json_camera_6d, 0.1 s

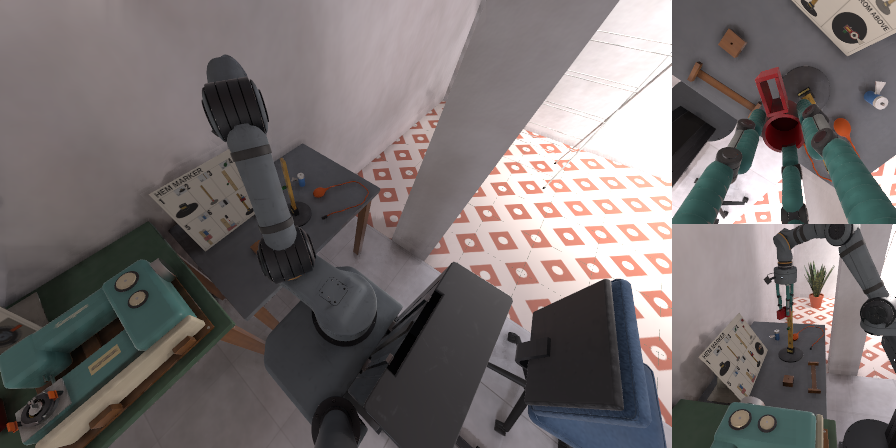R -257 -184 784, 0 56 83, -67 -61 41, 40. Camera 878, 0 -57 -82
{"arm": {"position": [-0.257, -0.184, 0.784], "rotation": [-0.741, 0.558, -0.374, -0.672, -0.614, 0.415], "gripper": 0.040}}

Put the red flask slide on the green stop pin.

{"arm": {"position": [-0.245, -0.193, 0.775], "rotation": [-0.901, 0.358, -0.244, -0.433, -0.748, 0.502], "gripper": 0.030}}
